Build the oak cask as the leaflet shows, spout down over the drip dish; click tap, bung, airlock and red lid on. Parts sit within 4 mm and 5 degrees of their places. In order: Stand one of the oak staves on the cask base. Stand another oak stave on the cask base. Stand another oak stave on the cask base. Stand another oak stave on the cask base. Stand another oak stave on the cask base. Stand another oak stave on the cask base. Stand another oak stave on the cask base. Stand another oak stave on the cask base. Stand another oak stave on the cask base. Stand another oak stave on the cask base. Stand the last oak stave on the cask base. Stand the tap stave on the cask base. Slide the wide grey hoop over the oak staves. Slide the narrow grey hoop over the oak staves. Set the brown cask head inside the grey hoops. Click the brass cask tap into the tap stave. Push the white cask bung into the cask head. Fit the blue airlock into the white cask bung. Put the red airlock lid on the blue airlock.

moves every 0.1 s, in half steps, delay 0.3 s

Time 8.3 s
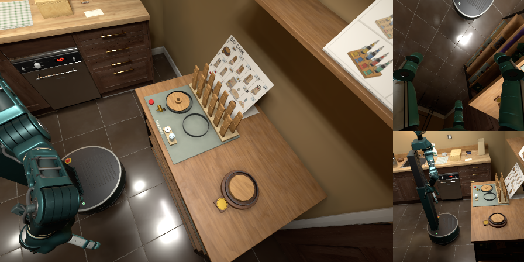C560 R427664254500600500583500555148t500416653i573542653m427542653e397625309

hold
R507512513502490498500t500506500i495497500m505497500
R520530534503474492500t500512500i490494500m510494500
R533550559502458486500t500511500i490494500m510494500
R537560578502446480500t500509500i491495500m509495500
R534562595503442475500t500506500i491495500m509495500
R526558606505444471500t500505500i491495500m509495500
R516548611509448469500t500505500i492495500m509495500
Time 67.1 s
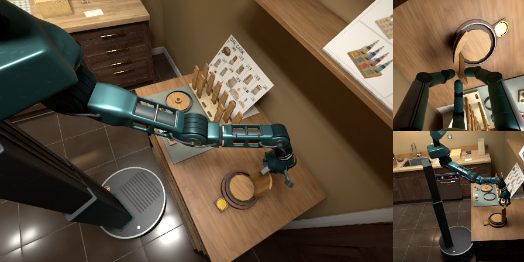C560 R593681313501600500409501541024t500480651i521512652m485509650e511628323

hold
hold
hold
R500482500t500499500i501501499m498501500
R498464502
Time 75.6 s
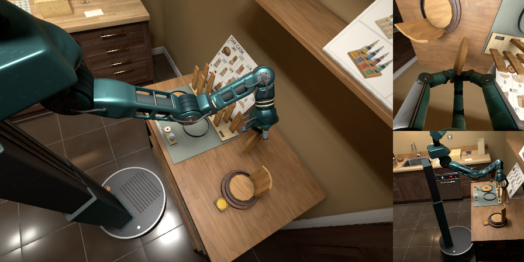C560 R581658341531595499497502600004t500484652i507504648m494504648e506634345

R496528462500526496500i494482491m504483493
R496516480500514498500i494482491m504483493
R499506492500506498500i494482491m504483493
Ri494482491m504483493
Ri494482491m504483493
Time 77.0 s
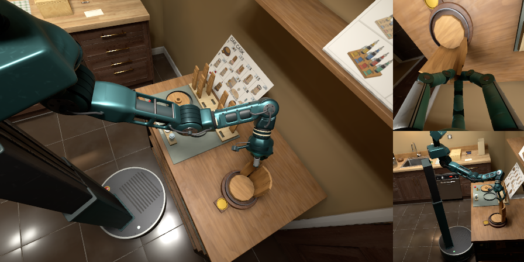C560 R582674320532594487538500593004t500484652i507504648m494504648e507635337

R510506495i494482491m504483493
R502510496i494482491m504483493
R497514494i494482491m504483493
R497516494i494482491m504483493
R500516498i494482491m504483493
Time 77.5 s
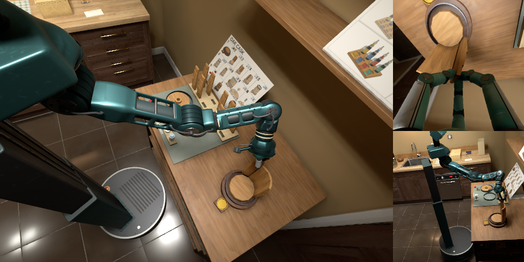C560 R585675320533594491538496593004t500484652i507504648m494504648e508633335

R504516502i494482491m504483493
R506516501i494482491m504483493
R504514500i494482491m504483493
R502510500i494482491m504483493
R498508500i494482491m504483493
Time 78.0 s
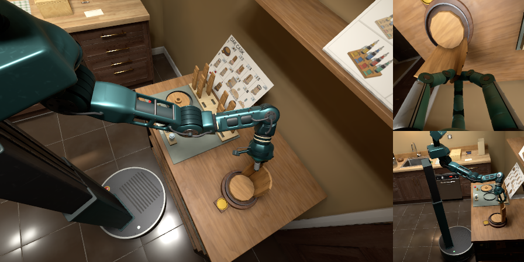C560 R585679319533594491538496593004t500484652i507504648m494504648e508634335

Ri494482491m504483493
Ri494482491m504483493
Ri494482491m504483493
Ri494482491m504483493
Rt500518490i495494496m504494497
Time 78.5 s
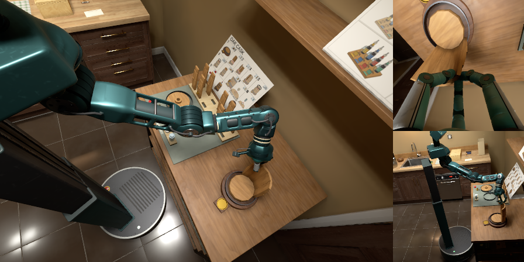C560 R585681319533594491538496593004t500484652i507504648m494504648e508634335

R500502500t500500501i499500500m501500500
Rt500499500i501500500m499501500
Rt500499500i502501500m498501500
Rt500499499i502501500m498501500
Rt500498499i503502500m497501500
Rt500496499i508505502m492504502
Rt500496499i510506503m491505503
Rt500498500i508504503
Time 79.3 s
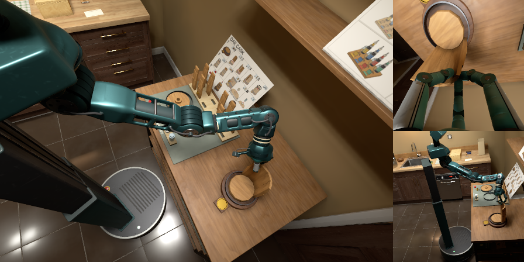C560 R585682319533594491538496593010t500481653i509505649m491505648e508634335

Rm495503502
hold
Rm498501501
hold
hold
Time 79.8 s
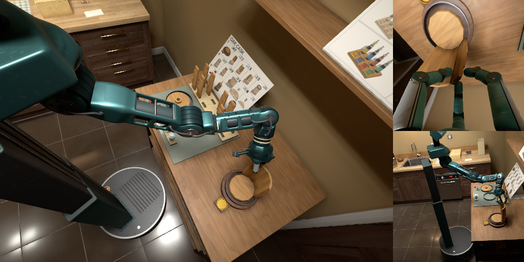C560 R585682319533594491538496593027t500477652i518511652m482510651e508634335

R500480500t500499500i502501500m498501500
R500460504
R496448519500492504500
R490452541501480510500
R484460574502462516500
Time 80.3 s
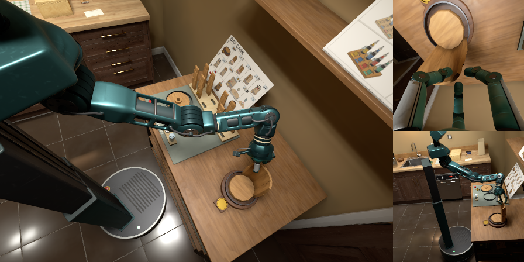C560 R586678319533594491538496593030t500476652i520511652m480512652e508633335

R477470603502448520500
R471484622502440522500
R467492626502436522500
R463498627502434520500
R463500625500432516500
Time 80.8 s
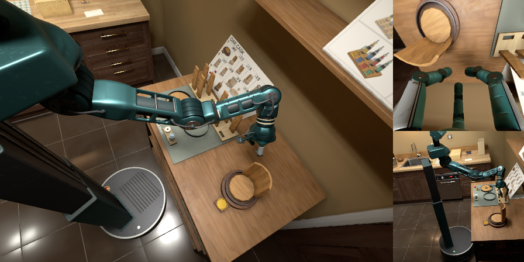C560 R580669340521598502503497600031t500476652i520512652m479512652e507632344

R461502625499432512500
R461502625499430510500
R459504625499430508500
R457502625499430506500
R455502624498430504500
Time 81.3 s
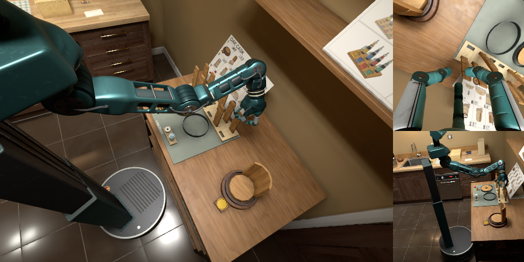C560 R571669370504600508451495587031t500476652i520512652m479512652e503633356

R455502624498430502500
R453504624498430498500
R453504624500430496500
R451506622499428494500
R451508622499430490500
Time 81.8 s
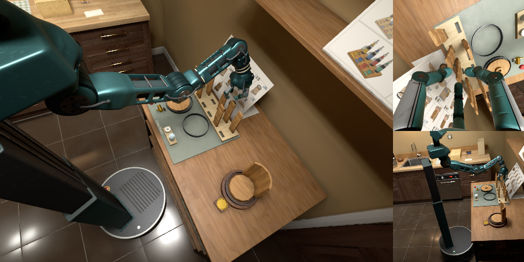C560 R558669406495600504406494534031t500476652i520512652m479512652e494633373

R451514620501434488500
R454520612503438488500
R462530591503450490500
R471540568503462492500
R484542540501478494500
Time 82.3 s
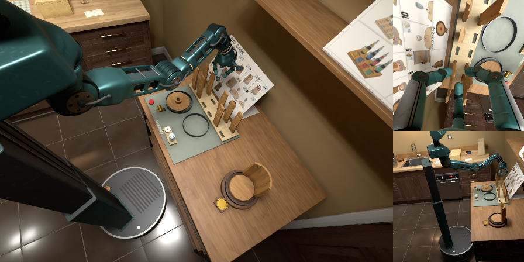C560 R546673437502600501404502473031t500476652i520512652m479512652e484632384

R494540517
R498534504502498500500
R500530500
R500520498
R500510500
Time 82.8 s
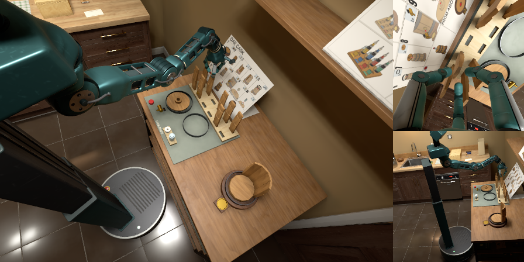C560 R541682447506600502411506456031t500476652i520512652m479512652e481633387

R500504500
hold
hold
hold
hold
Rt500505500i497498500m504498500
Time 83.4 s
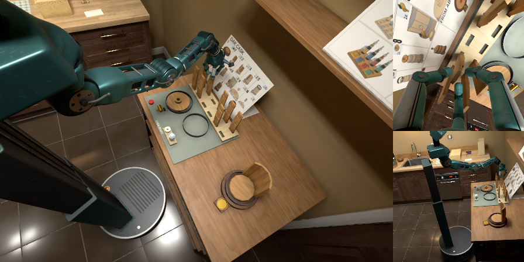C560 R541685447506600503411506456031t500476652i520512652m479512652e480634387

hold
Rt500505500i497498500
Rt500505500i496498500m504498500
Rt500505500m504498500
Rt500505500i496498500m504498500
Rt500505500i496498500m504498500
Rt500500499i499499500m502499500
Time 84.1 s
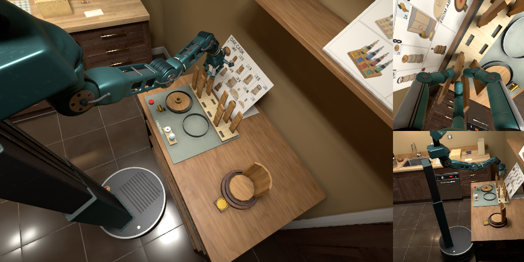C560 R541685447506600503411506456020t500483652i516509652m484509652e480634387

Rt500509495i489494494m512493494
R500502500t500519488i477487484m523487484
Rt500527483i471483476m529483476
Ri476486482m525485480
Rt500528483i480488485m521487483
